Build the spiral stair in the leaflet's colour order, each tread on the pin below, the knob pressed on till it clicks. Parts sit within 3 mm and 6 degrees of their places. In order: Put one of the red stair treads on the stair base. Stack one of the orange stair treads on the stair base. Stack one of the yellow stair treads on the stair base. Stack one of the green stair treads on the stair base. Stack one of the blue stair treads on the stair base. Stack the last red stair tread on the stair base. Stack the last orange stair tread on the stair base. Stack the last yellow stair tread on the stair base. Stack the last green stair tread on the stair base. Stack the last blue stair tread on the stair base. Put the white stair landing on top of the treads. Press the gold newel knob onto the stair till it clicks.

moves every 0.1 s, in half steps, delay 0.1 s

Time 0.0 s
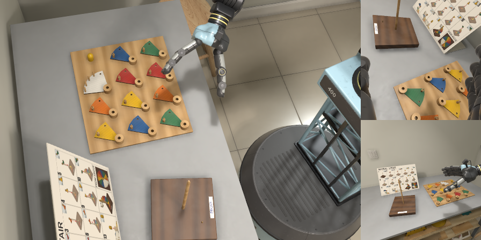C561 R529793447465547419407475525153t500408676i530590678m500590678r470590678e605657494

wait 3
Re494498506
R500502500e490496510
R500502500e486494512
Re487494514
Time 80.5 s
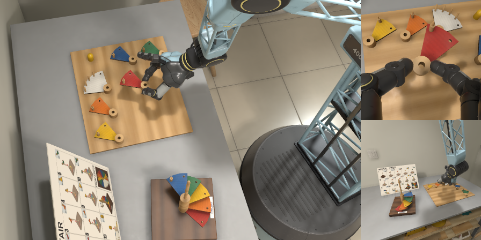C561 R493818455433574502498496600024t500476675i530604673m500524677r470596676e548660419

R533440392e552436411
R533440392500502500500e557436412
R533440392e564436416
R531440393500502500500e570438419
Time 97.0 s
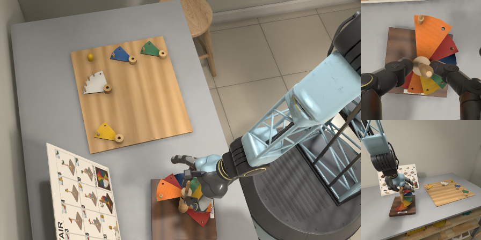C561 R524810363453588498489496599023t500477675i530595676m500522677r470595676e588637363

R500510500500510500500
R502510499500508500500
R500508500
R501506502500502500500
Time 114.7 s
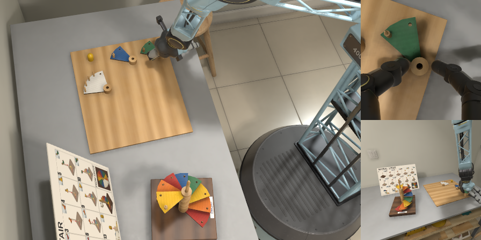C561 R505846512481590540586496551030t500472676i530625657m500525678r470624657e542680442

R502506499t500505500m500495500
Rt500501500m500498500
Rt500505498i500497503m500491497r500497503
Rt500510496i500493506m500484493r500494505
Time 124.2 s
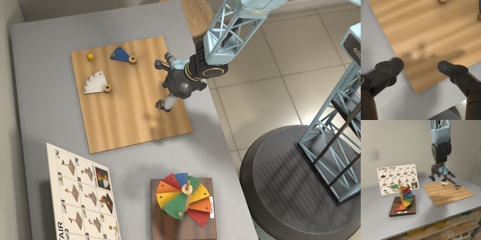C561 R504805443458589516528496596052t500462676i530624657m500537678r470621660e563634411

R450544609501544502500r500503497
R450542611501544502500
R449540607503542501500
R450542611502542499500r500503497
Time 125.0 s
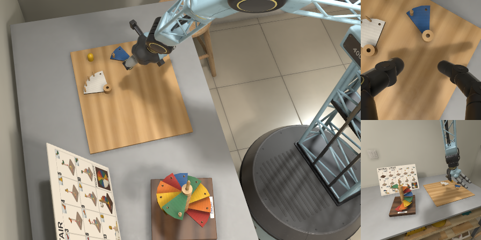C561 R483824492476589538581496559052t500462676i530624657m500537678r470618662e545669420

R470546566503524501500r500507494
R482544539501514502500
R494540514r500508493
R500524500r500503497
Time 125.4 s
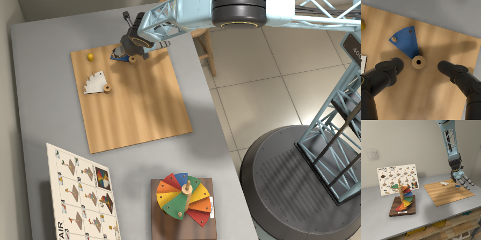C561 R477833504482589542589496546052t500462676i530624657m500537678r470623658e542683423

R504512498
hold
hold
R499512503t500501500m500499500
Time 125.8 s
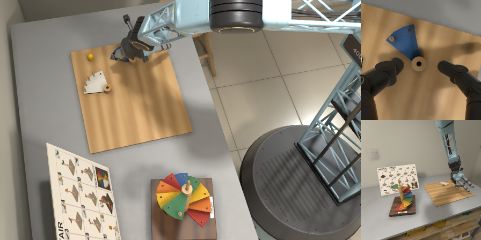C561 R478836504482589542589496546052t500462676i530624657m500537678r470625657e542684423

R499526503t500505500m500496500
R499538503500502500500m500495500
R500538500t500505500m500495500
R502534499t500505500m500495500
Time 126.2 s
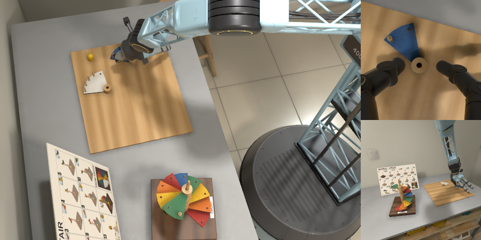C561 R477840504482589542589496546046t500465676i530624657m500534678r470625657e541689423

R500526500t500505500m500495500
R501520502t500505500m500495500
R500514500t500505500m500495500
R502508499t500505500m500495500
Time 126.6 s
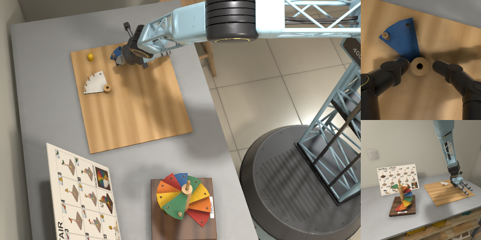C561 R478847504482589543589496545033t500471676i530624657m500527678r470625657e540695424

Rt500505500m500495500
R500500500t500505500m500495500
Rt500501500m500499500
R500496500t500505498i500498502m500492497r500497502
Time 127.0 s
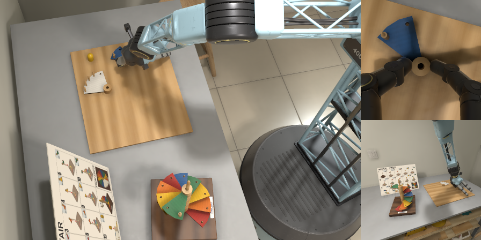C561 R478847504482589543589496545025t500475676i530624657m500523678r470625657e540695424

R500480500t500510496i500494505m500484494r500493506
R501458497500498500500t500513495i500493506m500479492r500493506
R506432486500494500500i500492506r500492506
R513416470500486500500t500513495i500492506r500492506
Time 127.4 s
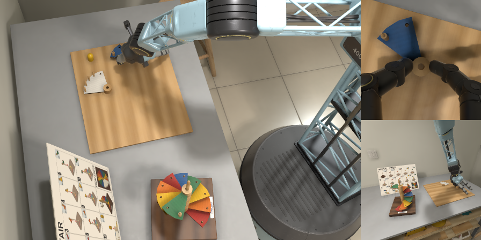C561 R478842504481589542589496546023t500476675i530619662m500522678r470618662e541691423

R525416441500474500500i500492506r500492506
R535426418500466500500t500513496i500492505r500492505
R542436400502460499500i500492505r500492505
R543440395501456497500i500492505r500492505
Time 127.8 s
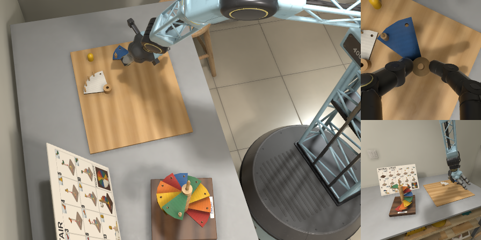C561 R484824488471588537575496566022t500477675i530607670m500522678r470607670e547664420

R543444395499454498500i500492505r500492505
R543444398499454498500r500492504e539410497
R543446398499456498500e540418494
R541446394499456498500e542422493
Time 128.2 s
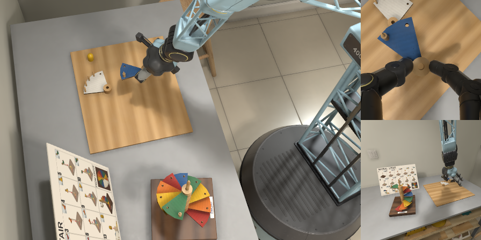C561 R492813468463588528553495585022t500477676i530600675m500522678r470598675e553649418

R542446396498454501500r500497501e544426497
R543446398498454501500
R543446398497454499500
R541446394499454498500
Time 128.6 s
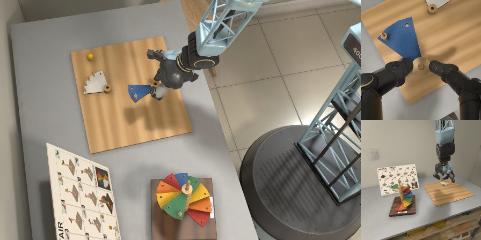C561 R502801443455588512519496598022t500477676i530599675m500522678r470595676e565630415

R540446397499454498500
R540446397499452498500
R540446397497452499500e549444510
R538446398497454499500e549446510
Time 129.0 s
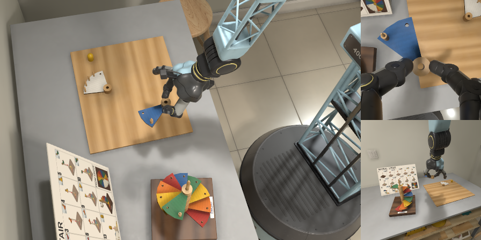C561 R510789421453588497485495599022t500477676i530599675m500522678r470595676e575618415

R539448395499454498500
R541450394499452498500
R540458392497450499500
R539468391497452499500
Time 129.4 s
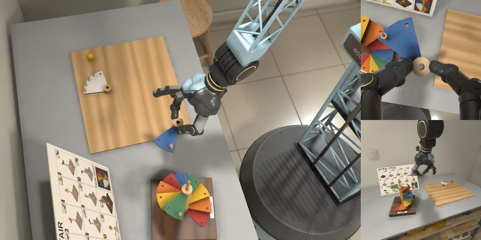C561 R519779399457589482453495588022t500477676i530599675m500522678r470595676e584609417

R535484392499454498500
R534496398499458498500e497502504
R530506411497462499500e488510499
R524508426497470499500e483512502
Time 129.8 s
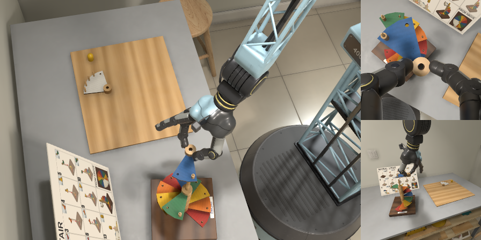C561 R526777379464589471430495572022t500477676i530599675m500522678r470595676e586607417

R516508446499478498500e483512507
R511506462499484498500
R507504480
hold
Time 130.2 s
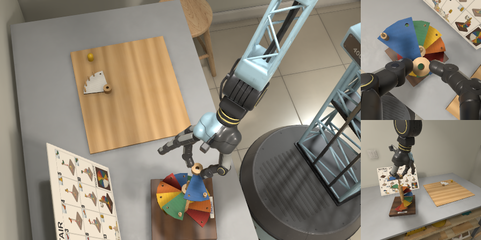C561 R529779368469589466420496560022t500477676i530599675m500522678r470595676e584609416

hold
hold
R487502489500498500500
R477502478
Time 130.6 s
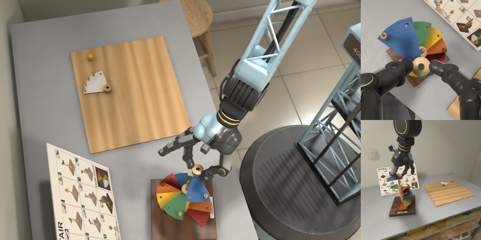C561 R529779368470589465420496560022t500477676i530599675m500522678r470595676e583610416

R473504476500498500500
R478504480
R488508491
R496512497
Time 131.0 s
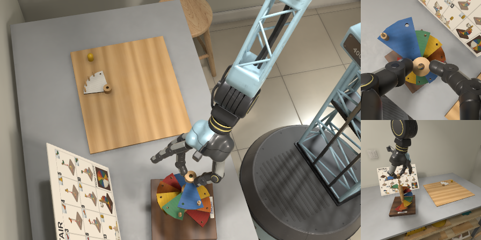C561 R524780363470589465419496559022t500477676i530599675m500522678r470595676e580612416

R500516500
R500516500
R500520500
R501526502
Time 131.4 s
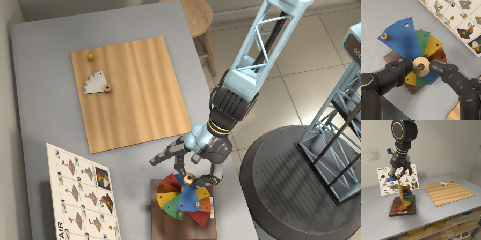C561 R524784363470589465419496559022t500477676i530599675m500522678r470595676e578615414

R501536502
R500544500
R500540500
R500530500
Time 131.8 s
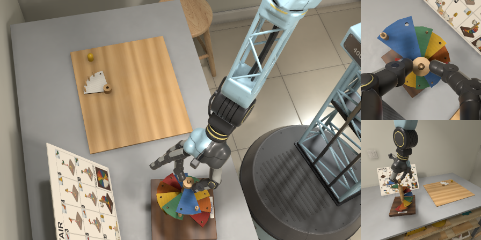C561 R524791363470589465419496559022t500477676i530599675m500522678r470595676e575619410

R501514502
hold
hold
R501500502
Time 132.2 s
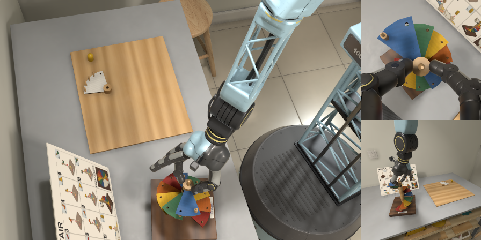C561 R524794363470589465419496559022t500477676i530599675m500522678r470595676e573622408

R501504502500498500500
R501508502e496506493
R501510502
R501510502500502500500
R501510502500510500500
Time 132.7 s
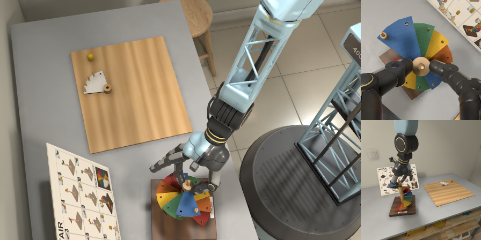C561 R524795363470589464419496558022t500477676i530599675m500522678r470595676e572623406

R501510502500516500500
R503512501500514500500
R501510502500510500500
R501506502
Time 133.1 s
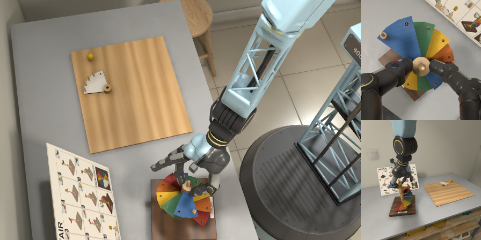C561 R524797363467588467424496565022t500476676i530599675m500522678r470595676e573624402

R501502502
hold
hold
R501486502
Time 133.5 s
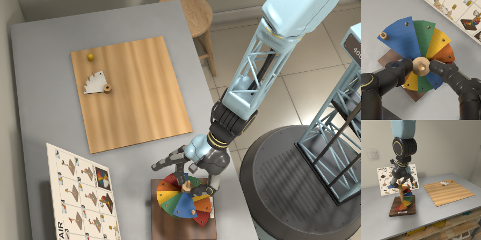C561 R524798363467588467425497566022t500476676i530599675m500522678r470595676e574625400

R501474502
R501476502
hold
hold
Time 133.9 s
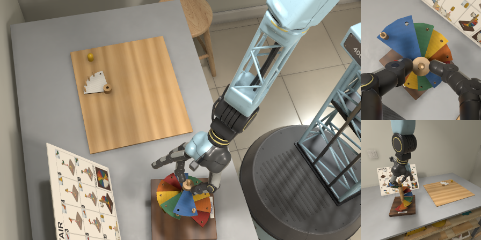C561 R524794364467588467425496566022t500476676i530599675m500522678r470595676e575622402

hold
hold
R499502503500498500500
R499504503500494500500
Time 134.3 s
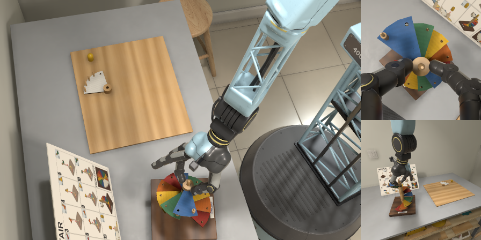C561 R524794363467588467425496566022t500476676i530599675m500522678r470595676e575622402

R499506503
R499508503
R500510500
R500510500500502500500
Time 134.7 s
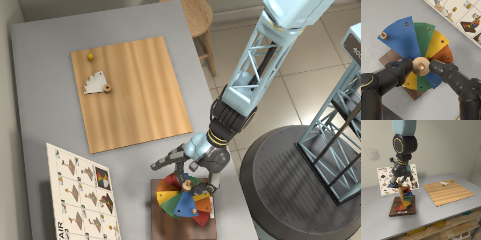C561 R524796363468588466424496564022t500476676i530599675m500522678r470595676e574623403

R500510500500504500500
R501510502
R501510502
R501508502
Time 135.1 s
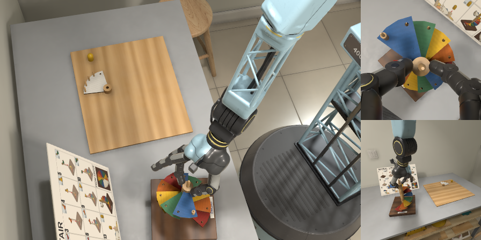C561 R524798363467588467425497566022t500476676i530599675m500522678r470595676e573625401

R500500500
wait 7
Rt500512496m500481493
R501498502t500506498m500491497
Rt500499500m500499500
Rm500501500
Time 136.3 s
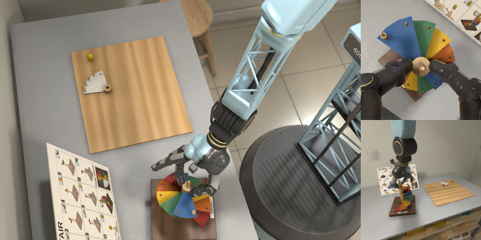C561 R524797363467588467425496566023t500476676i530599675m500522678r470595676e573625401

R500496500
R500496500t500499500m500501500
R501494502
R506482508t500494500i500503498m500505500r500504498
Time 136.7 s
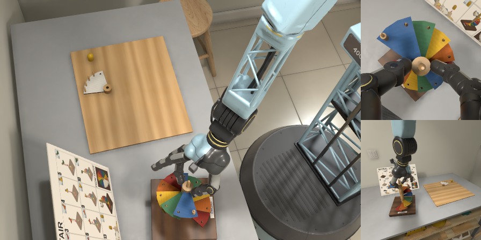C561 R524797364467589467425496566027t500474676i530599675m500524678r470595676e574624401

R513466516500502500500t500490500i500513492m500508500r500515492
R516442530500506500500t500489500i500519487m500511500r500520489
R511424546500512500500t500491500i500518487r500519488
R486426567500526500500t500495500i500513490m500505500r500514490
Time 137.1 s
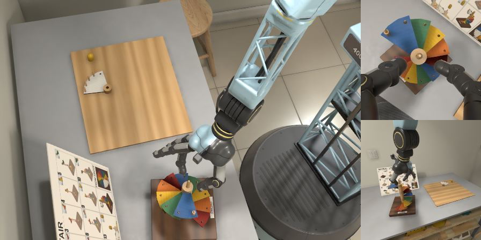C561 R527786369465588469428496569048t500464676i530616664m500534678r470614666e581614407

R459446584500540500500r500510492
R441478589502548499500i500504497
R435504590502550499500i500502498r500504497e496508484
R434528592500550500500e477530469
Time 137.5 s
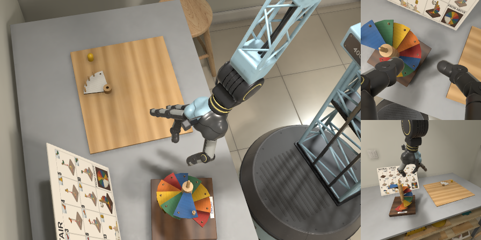C561 R517779387458589481453496588052t500461676i530624658m500536678r470624658e584610411

R435544594500552500500i500501499e464546463
R432554593501552502500i500503497e456556460
R431558592503552501500
R432558593503552501500
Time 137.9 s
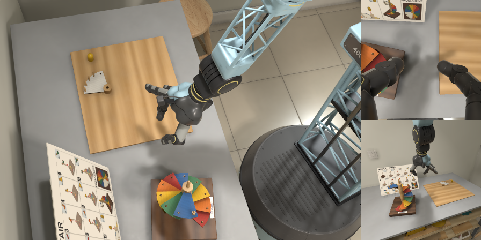C561 R503789407454589497487497599052t500461676i530622659m500536678r470625657e575620406

R434558592503552501500
R434560592504550503500
R433560591504550503500
R431560592501552502500
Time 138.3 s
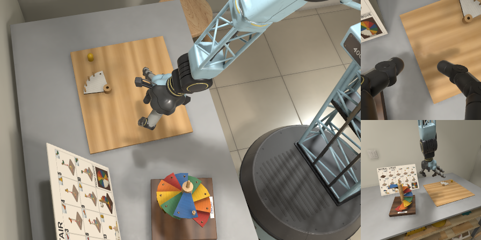C561 R491800424455589512519496598052t500461676i530622659m500536678r470625657e568631402

R429558592501552502500
R430558594503550501500
R431558592503550501500
R432558589503550501500
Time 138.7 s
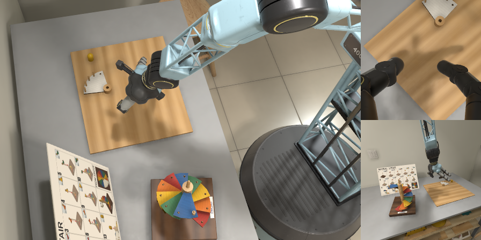C561 R477811444463589527553496585052t500461676i530622659m500536678r470625657e558649398

R431558587503548501500e463626481
R435558585501546502500e464628497
R440556582502544504500e468630504
R451556565503536501500e474620512
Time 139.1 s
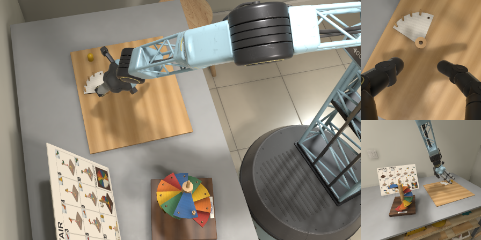C561 R463823463474589538579496562052t500461676i530622659m500536678r470625657e550674395

R462554548503526501500e480604518
R478548527501514502500
R493540513
R501524502
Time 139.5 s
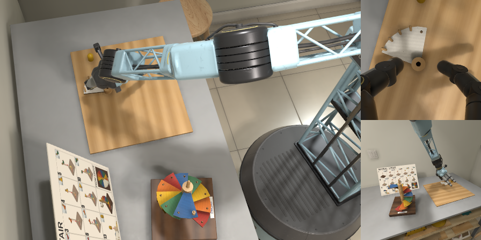C561 R456833472481588543588496548052t500461676i530622659m500536678r470625657e546695399

hold
hold
hold
R499512498t500504500i500503497m500497500
R499526498t500506500m500495500
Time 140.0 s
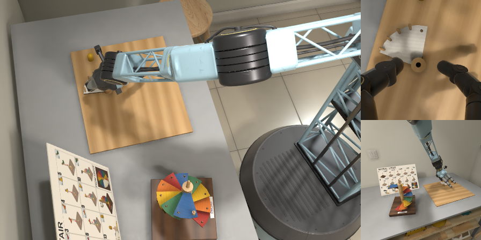C561 R457835472480588543588496548052t500461676i530622659m500536678r470625657e545698399

R500538500m500495500
R501536502t500506500i500503497m500495500
R501532502t500506500m500495500
R500526500t500506500m500495500
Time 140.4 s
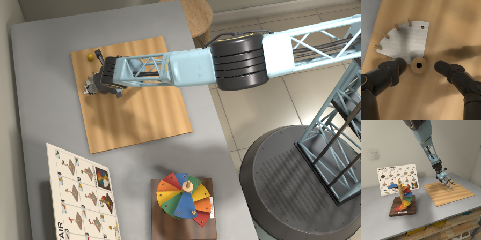C561 R457842472480588543588496548041t500467676i530621660m500531678r470625657e545704400

R502522499t500506500m500495500
R500514500t500506500m500495500
R498506501t500506500m500495500
R500502500t500501500m500499500
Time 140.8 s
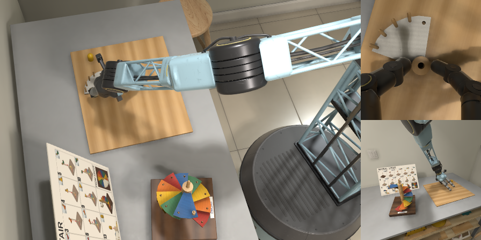C561 R456847472480588543588496548028t500474676i530621660m500525678r470625657e545708400

Rt500505498i500503498m500491497r500499501
Rt500510496i500499501m500483494r500495504
R501498502t500514495i500494505m500478492r500492507
R500480500t500513495i500492506r500493506
